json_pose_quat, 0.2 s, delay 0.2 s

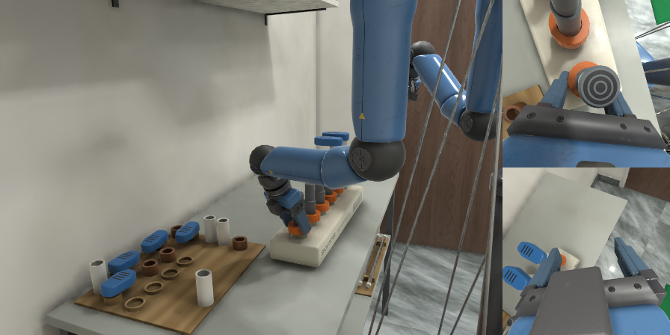R 488 -398 370, 65 -29 -71, -40 -91 0, 94. L 379 133 100, 1 -46 -89, -100 -2 0, 59. Base. Camera -384 794 542, 80 -54 -27, -57 -82 -5
{"right": {"position": [0.488, -0.398, 0.370], "rotation": [0.079, 0.904, -0.191, 0.374], "gripper": 0.094}, "left": {"position": [0.379, 0.133, 0.100], "rotation": [0.165, 0.695, -0.680, 0.167], "gripper": 0.059}, "base": [0.000, 0.000, 0.000]}

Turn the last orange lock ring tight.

{"right": {"position": [0.489, -0.398, 0.370]}, "left": {"position": [0.381, 0.133, 0.100], "rotation": [0.182, 0.616, -0.752, 0.147], "gripper": 0.075}}
